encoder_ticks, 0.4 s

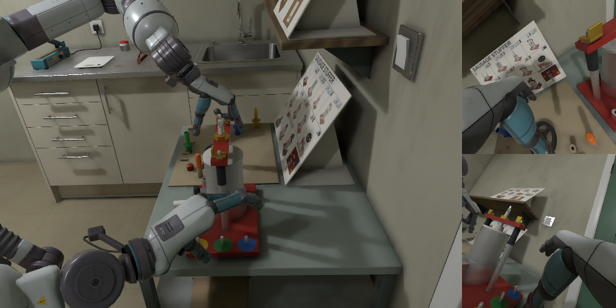R joints 85 67 -69 104 39 2 46, 822 -255 974, 54 51 -67, 63 28 72, 119, tips 21 -14 152, 30 130 154, 6 130 154. L joints 143 44 -122 110 62 -60 81, 781 177 971, -1 2 -100, -99 -10 1, 83, tips 21 13 152, 21 -127 154, 8 -55 93. Torso joints 408. Base. Camera 875 -734 1419, -6 86 -51, 100 4 -6
3021,2813,1267,3227,2488,2065,2576,119,21,-14,152,30,130,154,6,130,154,3674,2549,657,3296,2759,1363,2972,83,21,13,152,21,-127,154,8,-55,93,408,0,0,2048

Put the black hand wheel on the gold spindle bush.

3022,2813,1265,3225,2488,2067,2577,119,21,-14,152,30,130,154,6,130,155,3616,2626,657,3320,2668,1386,2977,83,21,13,153,21,-129,154,8,-55,93,408,0,0,2048
